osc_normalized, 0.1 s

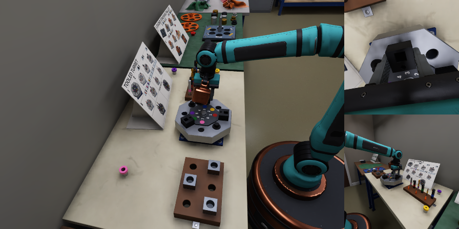R 593 -85 920, 0 0 -100, -100 4 0, 44. Camera 557 710 1573, 19 -70 -69, -98 -19 -7

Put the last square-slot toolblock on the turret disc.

[0.000, 0.000, -0.009, 0.000, 0.000, 0.000, 0.42]
